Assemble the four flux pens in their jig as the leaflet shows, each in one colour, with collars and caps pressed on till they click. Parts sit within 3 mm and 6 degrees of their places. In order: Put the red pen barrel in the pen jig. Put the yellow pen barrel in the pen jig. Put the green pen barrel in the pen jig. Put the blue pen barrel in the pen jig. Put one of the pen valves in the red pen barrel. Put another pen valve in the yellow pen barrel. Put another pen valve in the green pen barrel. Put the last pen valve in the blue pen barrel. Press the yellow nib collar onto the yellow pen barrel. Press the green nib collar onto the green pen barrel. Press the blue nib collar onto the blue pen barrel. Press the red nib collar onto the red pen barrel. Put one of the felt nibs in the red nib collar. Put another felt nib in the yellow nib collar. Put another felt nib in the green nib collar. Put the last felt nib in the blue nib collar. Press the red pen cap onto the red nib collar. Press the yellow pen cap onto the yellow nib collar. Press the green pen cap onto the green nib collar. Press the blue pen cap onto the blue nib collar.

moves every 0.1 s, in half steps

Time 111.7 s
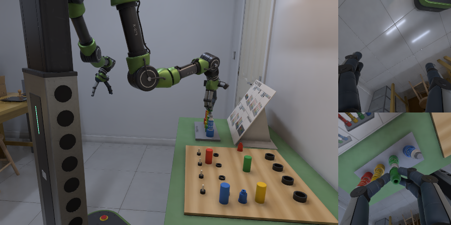C515 R553573541496600496447495416011t500485644i512515646m488511646e473530484 L376585682500600500430500429126t500575645i512426647m488426647e382512610

R499522497
R499524497
R499524497
R498524499
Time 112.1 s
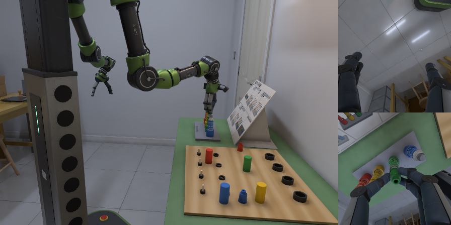C515 R553577541496600497447495415011t500485644i512515646m488511646e472530484 L376585682500600500430500429126t500575645i512426647m488426647e382512610

R498522499
R498520499
R499518497
R499514497
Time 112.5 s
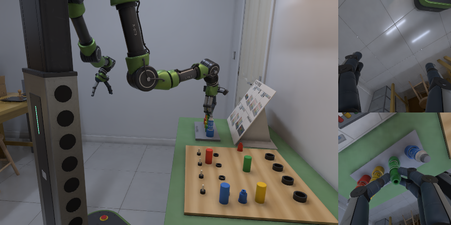C515 R553580542496600497447495416011t500485644i512515646m488511646e472530484 L376585682500600500429500429126t500575645i512426647m488426647e382512610

R499514497t500513495i500488495m500489495
R499514497t500514494i500487495m500488495
R499512497t500516493i500485494m500487495
R499502497
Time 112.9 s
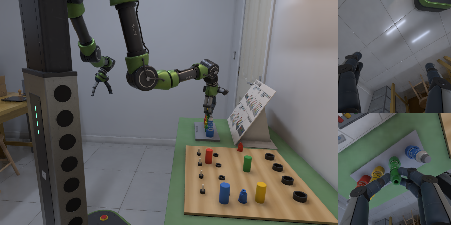C515 R553580542496600497447495416010t500485644i512515646m488511646e472530484 L376585682500600500429500429126t500575645i512426647m488426647e382512610

R499492497
R499490497
hold
Rt500510496i500489496m500490496
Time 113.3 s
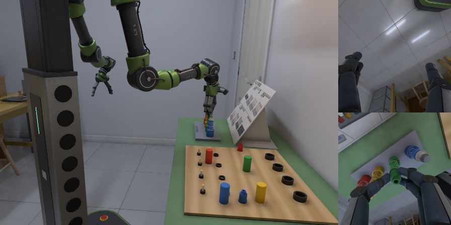C515 R553579542496600497447495415011t500485644i512515646m488511646e472530484 L376585682500600500430500429126t500575645i512426647m488426647e382512610

R498494496t500510497
hold
hold
hold
R501502498t500506498i500495498m500496498
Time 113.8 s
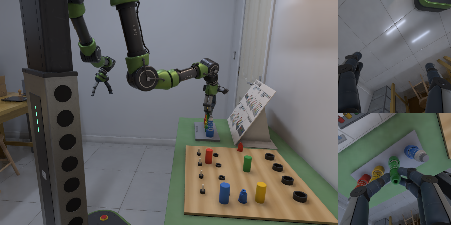C515 R553579542496600497447495416011t500484645i512514646m488511646e472530484 L376585682500600500430500429126t500575645i512426647m488426647e382512610

R501506498t500500499i500500501m500500501
Rt500499500i500502500m500502500
Rt500497500i500503500m500502500
Rt500496500i500503499m500503499
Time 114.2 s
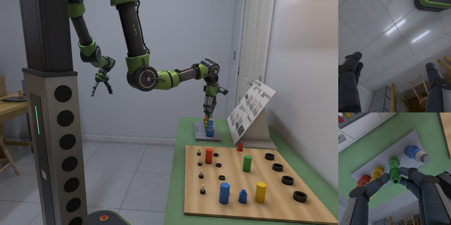C515 R553580542496600497447495416016t500482645i512517646m488513646e472530484 L376585682500600500430500429126t500575645i512426647m488426647e382512610

R499498497t500491500i500508500m500512500
R499492497i500510500m500513500
R500478496i500507500
R499448490t500497500i500504500
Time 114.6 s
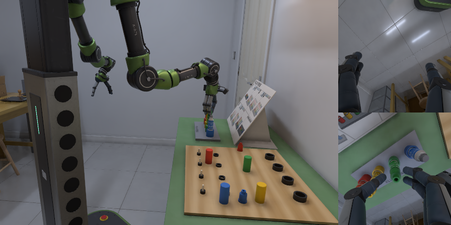C515 R553578541496600497447495415035t500474645i512526646m488525646e472530484 L376585682500600500430500429126t500575645i512426647m488426647e382512610

R499420478
R501418443
R500436405
R500466373500498500500
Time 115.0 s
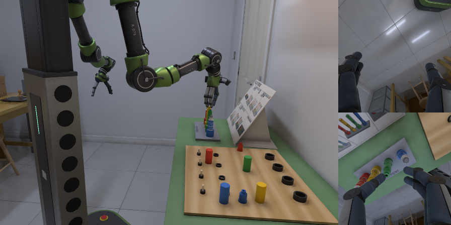C515 R553566532496600497447495415037t500473645i512526646m488527646e471530482 L376585682500600500429500429126t500575645i512426647m488426647e382512610

R501490359501498498500
R501508352
R501518352
R501522352
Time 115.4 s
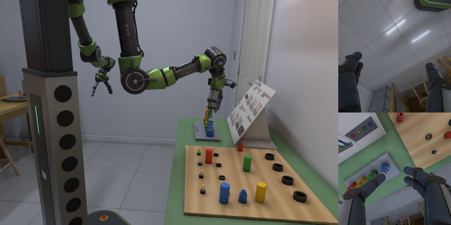C515 R553567508497600498447497415037t500473645i512526646m488527646e465531476 L376585682500600500430500429126t500575645i512426647m488426647e382512610

R499524351500498500500
R501522352
R499522351499498497500
R501522352
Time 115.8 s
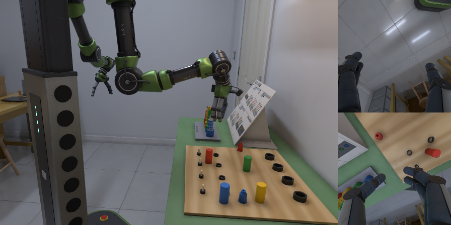C515 R553571485498600499448498414037t500473645i512526646m488527646e461532474 L376585682500600500430500429126t500575645i512426647m488426647e382512610

R499524351
R501524352
R501524352500498500500
R501524352
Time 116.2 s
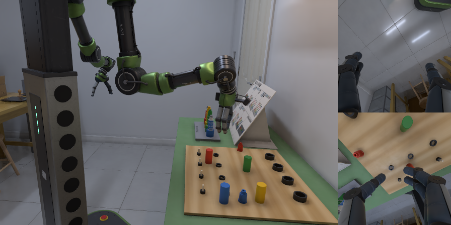C515 R554575461498600499449498414037t500473645i512526646m488527646e464531472 L376585682500600500430500429126t500575645i512426647m488426647e382512610

R498522353500498500500
R499522351
R499522351
R501522352499500497500
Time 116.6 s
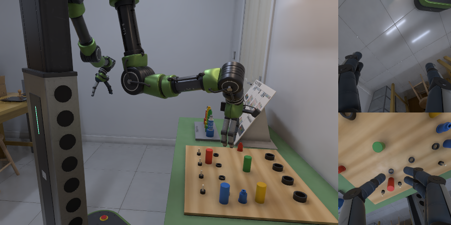C515 R554578437498600500449499414037t500473645i512526646m488527646e471530466 L376585682500600500430500429126t500575645i512426647m488426647e382512610

R498522353
R498524353501498498500
R499524356
R498526360
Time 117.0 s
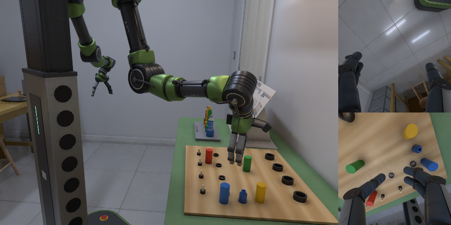C515 R554583413500600501450500413037t500473645i512526646m488527646e479527455 L376585682500600500430500429126t500575645i512426647m488426647e382512610

R499528372
R499528400
R499526430
R499516462
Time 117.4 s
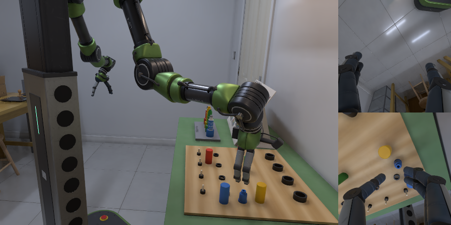C515 R554587398499600501450500413037t500473645i512526646m488527646e486522444 L376585682500600500430500429126t500575645i512426647m488426647e382512610

R497508482498500499500
R497502494
hold
hold
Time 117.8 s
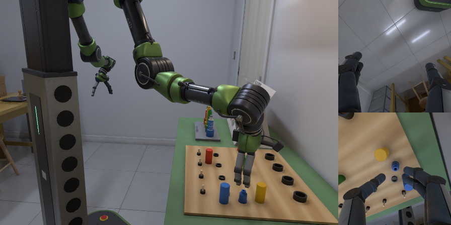C515 R554588396500600500450500413037t500473645i512526646m488527646e487521443 L376585682500600500429500429126t500575645i512426647m488426647e382512610

R498518499t500503500i500497500m500496500
R498538499i500496500
R500558500t500504500m500495500
R500566500t500504500i500496500m500495500
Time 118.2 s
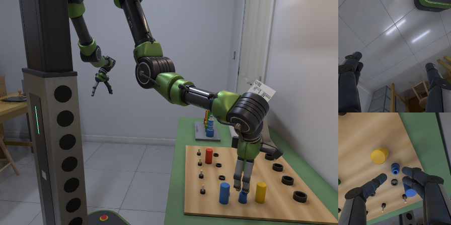C515 R554594396500600500450500413030t500476645i512523646m488522646e487521442 L376585682500600500430500429126t500575645i512426647m488426647e382512610

R498558499i500496500m500496500
R498546499t500504500m500495500
R498528499i500496500m500496500
Rt500503500m500496500
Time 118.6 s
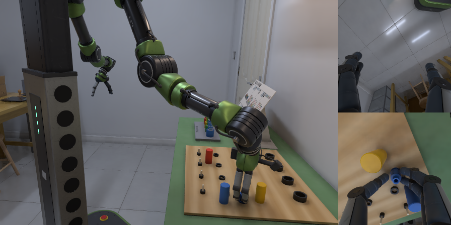C515 R554602396499600500450500413021t500480645i512519646m488517646e489519440 L376585682500600500430500429126t500575645i512426647m488426647e382512610

Rt500503500i500496500m500495500
Rt500503500i500496500
Rt500503500m500495500
Rt500499501i500496501m500499500
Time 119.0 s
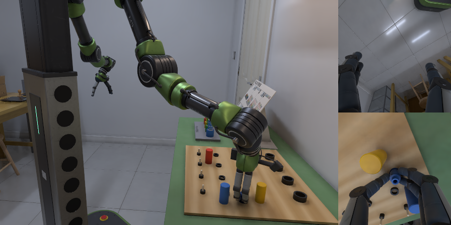C515 R554602396500600500450500413015t500482645i512515646m488514647e489519440 L376585682500600500430500429126t500575645i512426647m488426647e382512610

R498488503t500499500i500501500
R498472508t500507497i500496498m500495497
R498454531t500515494i500491496m500489496
R497446568t500513495m500490497
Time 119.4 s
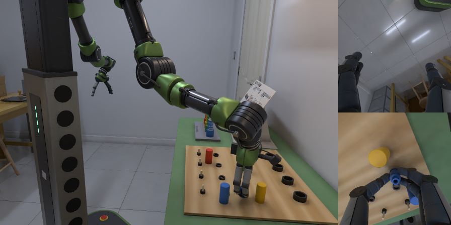C515 R554597399500600500450500413012t500484644i512514646m488512646e488521442 L376585682500600500430500429126t500575645i512426647m488426647e382512610

R497446605t500512495i500490496m500490496
R494450629499500502500t500513495i500489496m500489496
R494456638t500515494i500487495m500488495
R493462642t500515493m500487494
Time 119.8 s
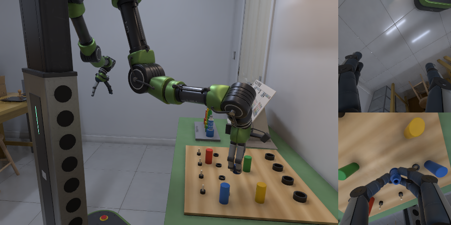C515 R554589419499600499450499413011t500485644i512514646m488512646e479527456 L376585682500600500430500429126t500575645i512426647m488426647e382512610

R495466643
R495466643500500500500i500486495
R496466641
R496466641499500502500
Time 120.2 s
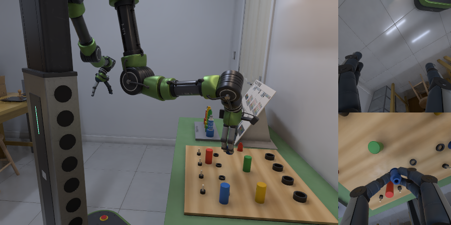C515 R554584443499600498450498413011t500485644i512514646m488512646e470531467 L376585682500600500430500429126t500575645i512426647m488426647e382512610

R496468641
R495468643
R496468641
R496466641502498501500
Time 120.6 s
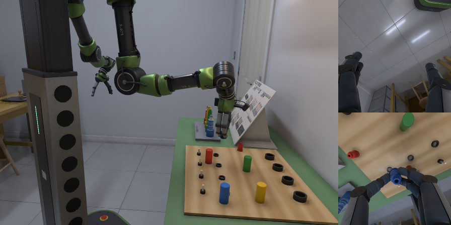C515 R553578466498600497450496413011t500485644i512514646m488512646e463532473 L376585682500600500429500429126t500575645i512426647m488426647e382512610

R496466641
R496466641502500501500
R496468641
R496466641502500501500
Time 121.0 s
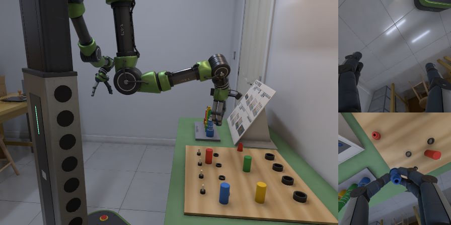C515 R552573489497600497450496413011t500485644i512514646m488512646e460532474 L376585682500600500429500429126t500575645i512426647m488426647e382512610

R496468641
R498472642500500500500
R497480640
R497494632t500514495i500485494
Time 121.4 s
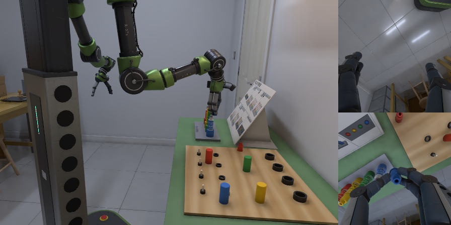C515 R552569513497600496450495413011t500485644i512514646m488512646e464532476 L376585682500600500430500429126t500575645i512426647m488426647e382512610

R496508606502500501500
R497518572
R498522538
R500514516
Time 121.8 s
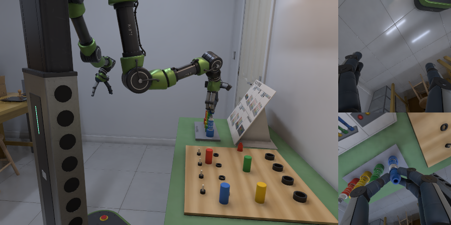C515 R552572525496600496451495413011t500485644i512514646m488511646e467531479 L376585682500600500429500429126t500575645i512426647m488426647e382512610

hold
hold
hold
R497506498498500496500
R497510498495500493500
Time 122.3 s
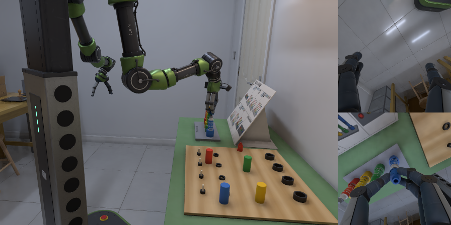C515 R552572525497600496450495413011t500485644i512514646m488511646e467531479 L376585682500600500430500429126t500575645i512426647m488426647e382512610

R497516498
R497520498
R497524498
R499526497
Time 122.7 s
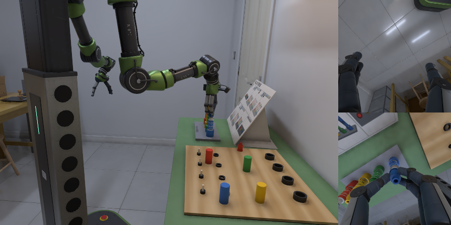C515 R551576525500600494450495413011t500485644i512514646m488511646e465531478 L376585682500600500430500429126t500575645i512426647m488426647e382512610

R499524497
R499522497
R499520497
R499518497
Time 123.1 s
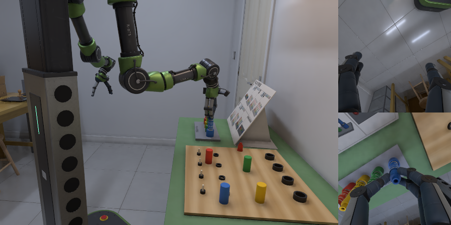C515 R551579525500600494450495413011t500485644i512514646m488511646e464531478 L376585682500600500430500429126t500575645i512426647m488426647e382512610

R499514497
R499514497i500486494m500489496
R499514497
R499512497
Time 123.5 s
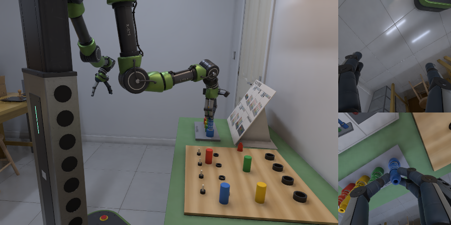C515 R551580525500600494450495413011t500485644i512514646m488511645e465531478 L376585682500600500429500429126t500575645i512426647m488426647e382512610

R499502497
R499492497
R499490497
hold
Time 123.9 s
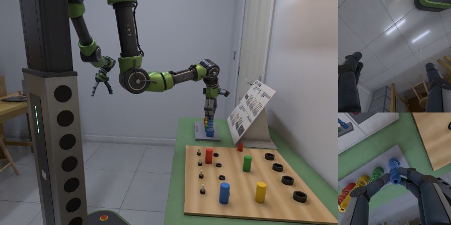C515 R551579525500600494450495413011t500485644i512514646m488511646e465531478 L376585682500600500429500429126t500575645i512426647m488426647e382512610

Rt500510496i500490495m500493497
Rt500509497i500490496
hold
hold
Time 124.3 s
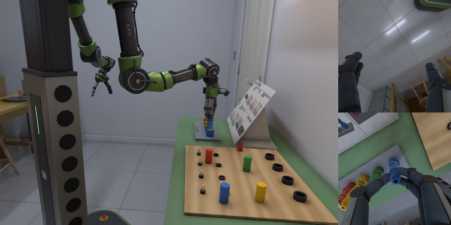C515 R551579525500600494450495413012t500484644i512514646m488512646e464531478 L376585682500600500430500429126t500575645i512426647m488426647e382512610

hold
R501502498t500507497i500492497m500494498
R501504498t500503499i500497499m500498499
R499504497t500499500i500501500m500501500
Rt500498500i500502500m500502500
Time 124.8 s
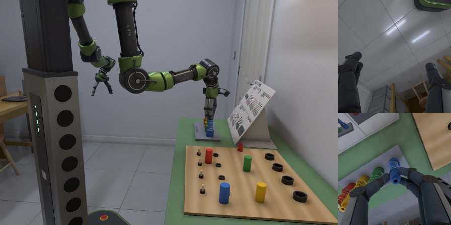C515 R551579525500600494450495413014t500483645i512515646m488513646e465531478 L376585682500600500430500429126t500575645i512426647m488426647e382512610

Rt500497500i500503500m500503500
Rt500497500i500503500m500504500
R499494497i500503500
R499484497m500505500
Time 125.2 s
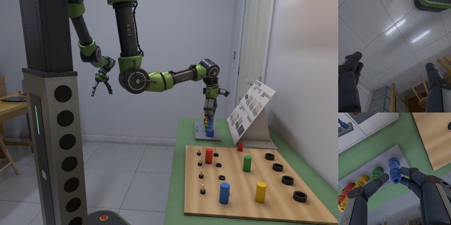C515 R551579525500600494450495413021t500480645i512519646m488517646e464531478 L376585682500600500430500429126t500575645i512426647m488426647e382512610

R501456498i500502500m500504500
R503434495500498500500t500499500
R516432472500490500500t500499501i500502501
R534450446502480501500
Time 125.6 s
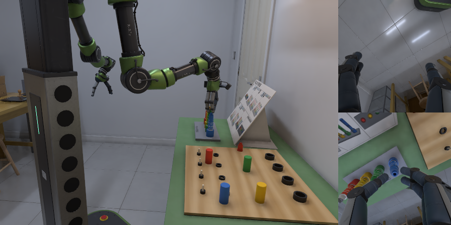C515 R553570523500600494453495412025t500479645i512520646m488520646e466531478 L376585682500600500430500429126t500575645i512426647m488426647e382512610

R551484421503468502500m500501500
R562516406503462502500
R567540398504458500500
R568550396504458500500
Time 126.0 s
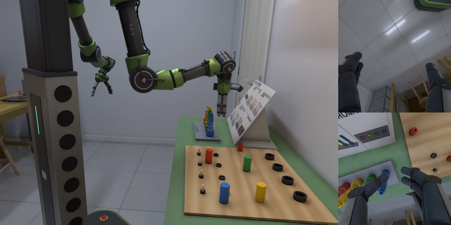C515 R563572509500600496472496404025t500478646i512521647m488521646e473530478 L376585682500600500430500429126t500575645i512426647m488426647e382512610

R566554395504458500500
R564556398504460500500
R560556405504462500500
R554554416504466500500
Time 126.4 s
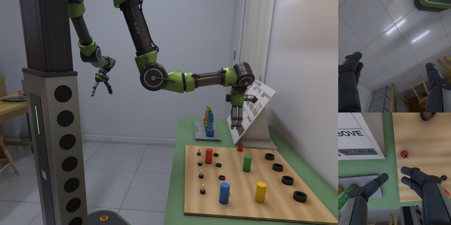C515 R573582493500600499494499400026t500478646i512521647m488521646e484528475 L376585682500600500430500429126t500575645i512426647m488426647e382512610

R540546435502474501500
R525536457502482501500
R511522477
hold
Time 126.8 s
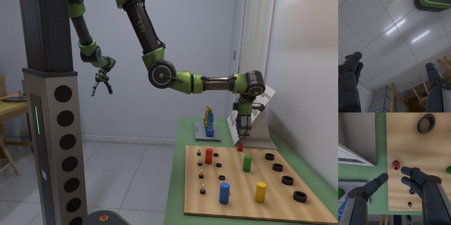C515 R578588486499600500505500400026t500478646i512521647m488521646e492525473 L376585682500600500430500429126t500575645i512426647m488426647e382512610

hold
hold
hold
R501518498
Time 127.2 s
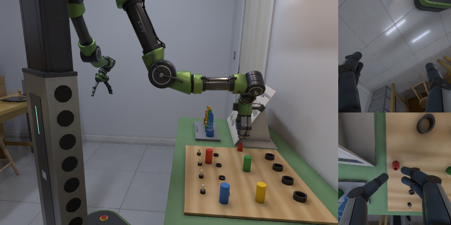C515 R578588486500600500505500400026t500478646i512521647m488521646e493525472 L376585682500600500430500429126t500575645i512426647m488426647e382512610

R501538498
R501558498
R501566498
R499558497
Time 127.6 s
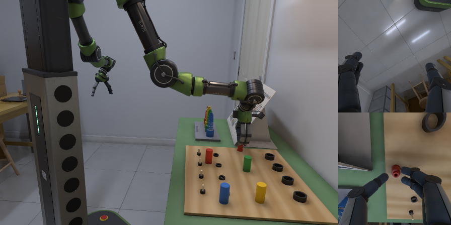C515 R578597486499600500505500400026t500478646i512521647m488521646e494524472 L376585682500600500430500429126t500575645i512426647m488426647e382512610

R497546498
R497526498
R498512499
hold
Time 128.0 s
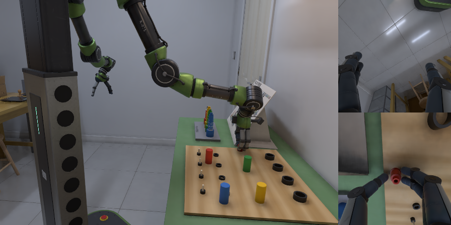C515 R578602486500600500505500400026t500478646i512521647m488521646e496523472 L376585682500600500430500429126t500575645i512426647m488426647e382512610

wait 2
Rt500506500i500494500m500496501
hold
Rt500506500i500494500m500495500
Rt500506500i500494500m500494500
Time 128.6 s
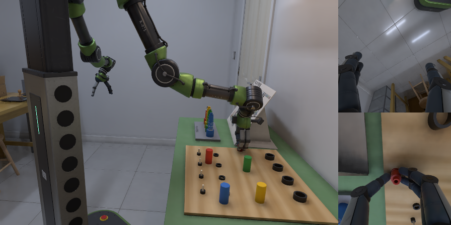C515 R578602486500600500505500400016t500484646i512516647m488517647e496523472 L376585682500600500430500429126t500575645i512426647m488426647e382512610

Rt500501500i500499500m500494500
Rt500504499i500496499m500497499
Rt500511495i500491496m500492496
Rt500518491i500486494m500488494
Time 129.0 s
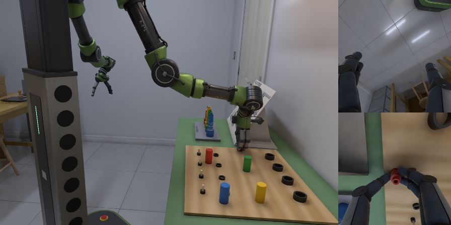C515 R578602486500600500505500400013t500485646i512515647m488515647e496523472 L376585682500600500430500429126t500575645i512426647m488426647e382512610

R499488497t500515494i500489496m500490496
R498468499t500513494m500489496
R498436503i500489496
R496404511
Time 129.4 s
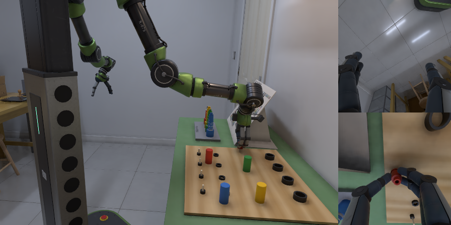C515 R578597486500600500505500400011t500487645i512514647m488516647e494524472 L376585682500600500430500429126t500575645i512426647m488426647e382512610

R491382527
R486376547t500515494i500487495m500486495
R478388573498500499500t500517493i500485494m500485494
R473408598t500517492
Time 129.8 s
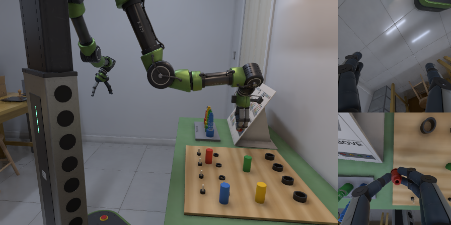C515 R576578493500600500505500400011t500487645i512514647m488516647e491525474 L376585682500600500430500429126t500575645i512426647m488426647e382512610

R468434618497500501500
R465458630m500484493
R461474637499500502500
R462484640
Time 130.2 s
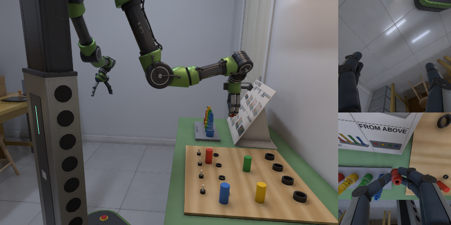C515 R571570513500600498505498400011t500487644i512514647m488515646e488526480 L376585682500600500430500429126t500575645i512426647m488426647e382512610

R462486640500500500500
R462486640500500500500
R462486640498500499500
R462488640
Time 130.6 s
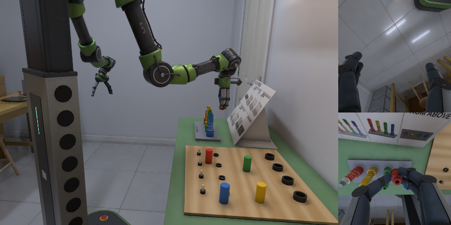C515 R565568536500600497504497400011t500487644i512514647m488515646e487526487 L376585682500600500430500429126t500575645i512426647m488426647e382512610

R462490640
R462492640500500500500
R462500636
R466512626500500500500
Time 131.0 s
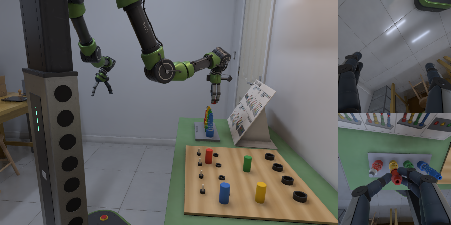C515 R559567559500600495504495400011t500487644i512514647m488515646e489523496 L376585682500600500430500429126t500575645i512426647m488426647e382512610

R473522602
R481530568500500500500
R490526536
R495518513
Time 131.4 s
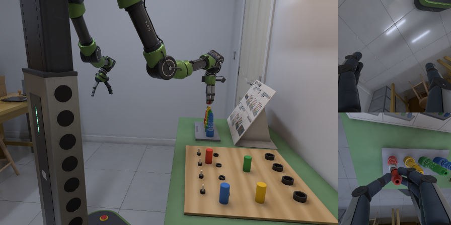C515 R556571573500600494504494400011t500487644i512514647m488515646e491521503 L376585682500600500429500429126t500575645i512426647m488426647e382512610

hold
hold
hold
hold
hold
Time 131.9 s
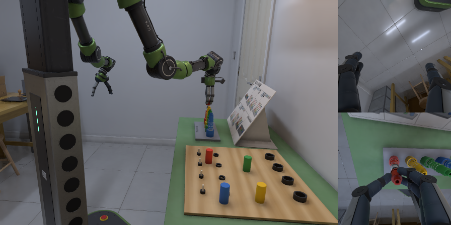C515 R555572574500600495504495400011t500487644i512514647m488515646e490521503 L376585682500600500430500429126t500575645i512426647m488426647e382512610

hold
R500498496
R500496496t500516493i500484493
hold
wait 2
